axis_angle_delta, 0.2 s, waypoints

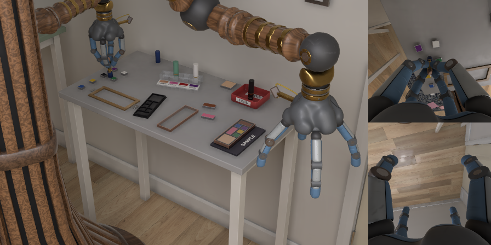R 494 -579 237, 3 0 -100, 88 -48 3, 195, tips 0 -110 179, 109 0 179, 0 109 179, -109 0 179. L 354 477 66, 0 0 -100, 85 -53 0, 12, tips 0 15 179, 15 0 180, 0 -16 179, -16 0 179. Camera -214 -1402 1017, 36 76 -54, 90 -44 -2

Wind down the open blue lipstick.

right position: 0.0 0.0 0.0; rotation: 0.88 -0.36 -0.29 0.1
left position: -0.1 0.0 0.0; rotation: 0.76 -0.45 0.46 0.1; gripper: 0.0; thumb: 0.0 -0.5 -0.4; index: -0.8 0.0 -0.6; middle: 0.0 0.8 -0.5; ring: 0.8 0.0 -0.5
